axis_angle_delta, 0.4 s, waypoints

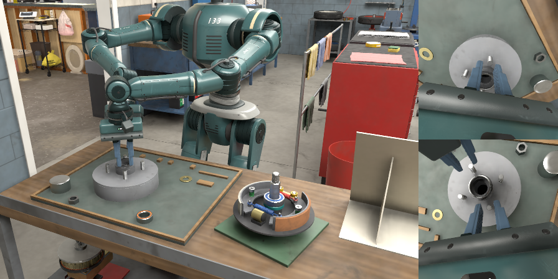R 534 18 979, 40 30 -86, 58 -82 -1, 23. L 601 99 973, 0 1 -100, 74 -67 -1, 22. Base. Camera 1234 866 1444, -74 -55 -39, -60 80 0

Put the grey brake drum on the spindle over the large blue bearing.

right position: 0.1 0.3 -4.5; rotation: -0.86 -0.51 -0.01 0.5
left position: 0.3 -0.2 -4.3; rotation: -0.62 -0.35 -0.71 0.7
base: 0.0 0.0 0.0
